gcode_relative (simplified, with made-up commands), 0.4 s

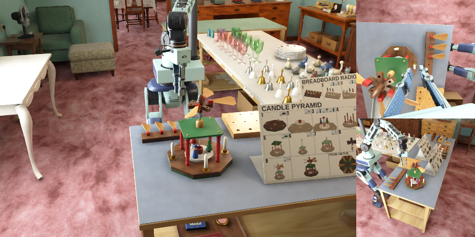R 565 -61 283, -1 1 -100, -96 -29 1, 24. Base. Camera 1824 -276 794, -88 14 -45, 17 99 -2

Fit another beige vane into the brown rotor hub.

G91 G1 X-30.9 Y-6.3 Z-49.9 A0.4 B-0.3 C-29.9 S24.1
